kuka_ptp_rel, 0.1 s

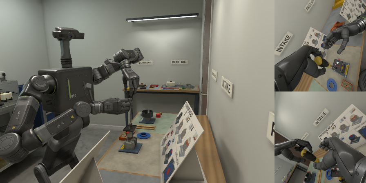R joints 32 44 -40 130 51 -27 96, 393 -2 1182, -8 100 -5, 100 8 0, 61, tips 15 9 125, 21 84 125, 4 85 125, -12 85 121, -27 87 109. L joints 122 42 -98 124 87 -68 59, 384 75 1205, 0 0 -100, -89 46 0, 38, tips 15 -20 124, 24 -73 125, 6 -73 126, -10 -41 66, -22 -40 59. Torso joints 382. Base. Camera 928 -793 1420, -48 85 -20, 87 49 -3

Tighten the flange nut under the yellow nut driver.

R: GRIP(60.6)
L: PTP_REL {A1 1.32, A2 -4.22, A3 -0.93, A4 -1.18, A5 0.76, A6 -6.04, A7 12.36}
L: GRIP(30.2)
L: SET_thumb({thumb_x 0.0, thumb_y -2.0, thumb_z 0.0})
L: SET_index({index_x 0.0, index_y 2.0, index_z 0.0})
L: SET_middle({middle_x 0.0, middle_y 3.0, middle_z -0.5})
